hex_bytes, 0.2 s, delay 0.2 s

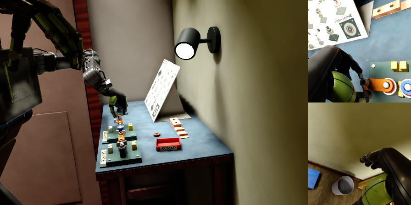R -190 43 472, -1 100 0, 100 1 -7, 96, tips 15 -12 123, 21 106 124, 4 106 125, -13 107 122, -28 104 102. L -193 373 1234, 0 100 0, -76 0 -65, 22, tips 15 -21 125, 15 -71 126, 7 -44 67, -10 -41 59, -21 -41 53. Base. Camera 459, -2 26 97, 100 8 0

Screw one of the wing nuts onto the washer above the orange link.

8097F27F88008008000008008008008008008008008008008008008008008008007FC80B807813801CB8E27800800800800800800800800800800800800800800800800800800
